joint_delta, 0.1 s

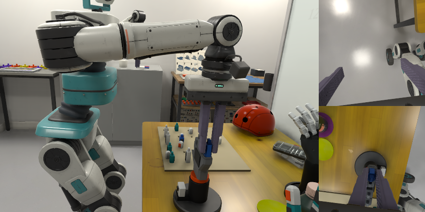R joints 80 80 -72 93 -91 98 -78, 418 -497 189, 0 0 -100, -100 -1 0, 17. L joints 107 102 -74 139 -66 113 -138, 220 381 275, 0 0 -100, 0 -100 0, 128. Torso joints 331. Base. Camera 265 -973 432, 7 95 -29, 100 -5 5

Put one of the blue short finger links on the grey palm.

R500501500501500500501511 B500500500
